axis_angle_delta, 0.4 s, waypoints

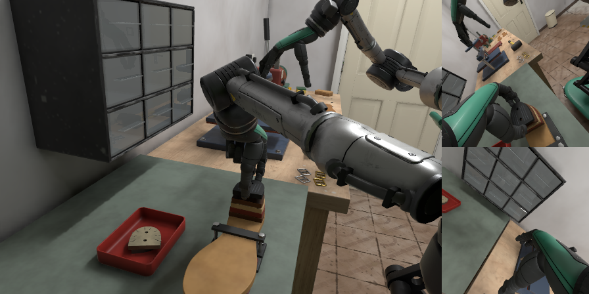R 463 -229 275, 0 0 -100, 100 0 0, 96, tips 15 -12 123, 21 106 124, 4 106 125, -13 107 122, -28 104 102. L 461 94 136, -1 -1 -100, -1 100 -1, 46, tips 15 -13 124, 24 -74 125, 7 -74 125, -10 -42 56, -22 -42 51. Base. Camera 356 589 400, 29 -88 -36, -94 -33 5

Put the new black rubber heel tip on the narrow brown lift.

left position: 0.0 0.0 -1.1; rotation: -0.11 0.01 0.99 0.1; gripper: 3.1; thumb: 0.2 -2.3 -0.4; index: -0.1 1.1 -0.2; middle: 0.0 1.1 -0.3; ring: 0.0 0.0 0.0; little: 0.0 0.0 0.0
base: 0.0 0.0 0.0
